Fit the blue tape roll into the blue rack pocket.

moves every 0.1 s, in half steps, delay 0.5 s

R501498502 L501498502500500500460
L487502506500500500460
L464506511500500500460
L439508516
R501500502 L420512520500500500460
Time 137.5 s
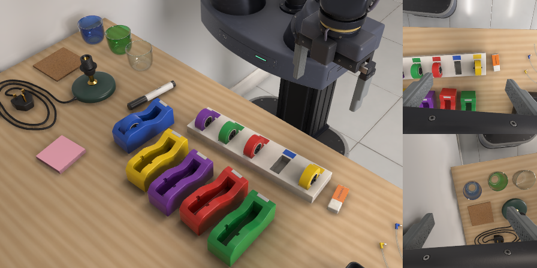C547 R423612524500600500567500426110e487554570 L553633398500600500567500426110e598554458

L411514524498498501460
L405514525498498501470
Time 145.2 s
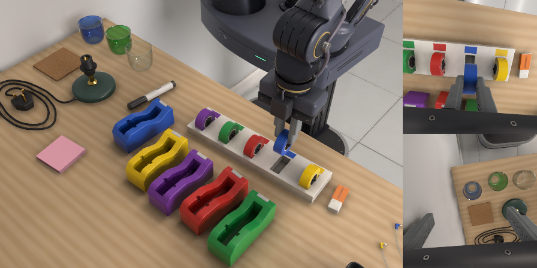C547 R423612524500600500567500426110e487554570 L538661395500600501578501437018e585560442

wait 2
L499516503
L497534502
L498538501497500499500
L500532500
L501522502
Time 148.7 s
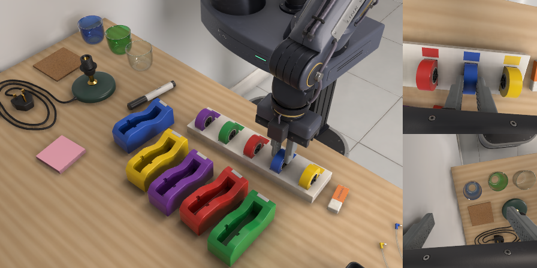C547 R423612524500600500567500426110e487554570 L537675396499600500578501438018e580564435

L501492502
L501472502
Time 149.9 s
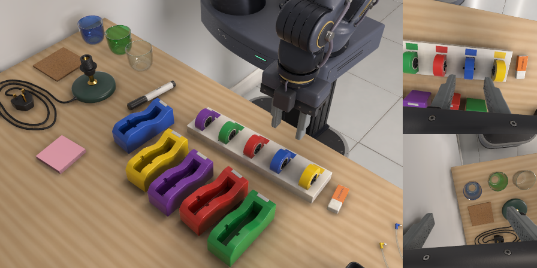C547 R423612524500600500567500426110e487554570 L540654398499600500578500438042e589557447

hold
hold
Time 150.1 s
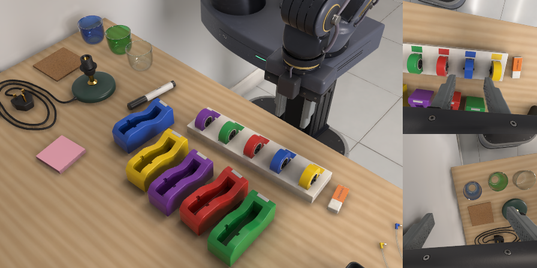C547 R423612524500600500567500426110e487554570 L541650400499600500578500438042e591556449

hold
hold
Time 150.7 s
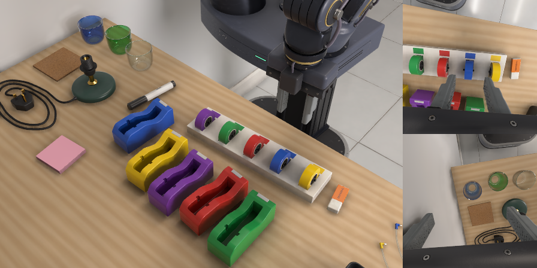C547 R423612524500600500567500426110e487554570 L541650400500600500578500438042e591556450

hold
hold
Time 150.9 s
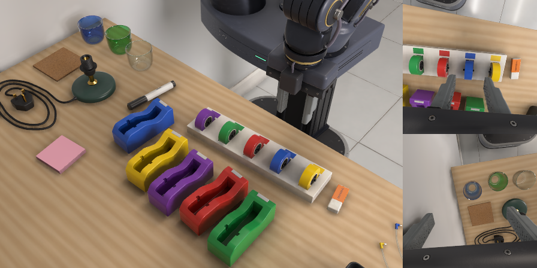C547 R423612524500600500567500426110e487554570 L541650400500600500578500438042e591556450

done
